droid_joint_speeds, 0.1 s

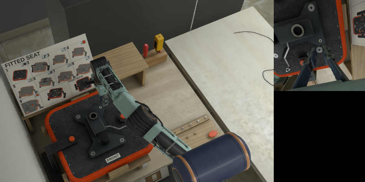R joints -42 53 -46 67 36 74 88, 612 190 313, -1 -1 -100, 100 0 -1, 21. Torso joints 409. Base. Camera -265 526 1865, 46 -27 -84, -47 -88 3

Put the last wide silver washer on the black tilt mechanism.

[0.01, 0.11, 0.06, -0.01, 0.04, -0.11, 0.01, 0.91, 0.000, 0.000, 0.000, 0.00]
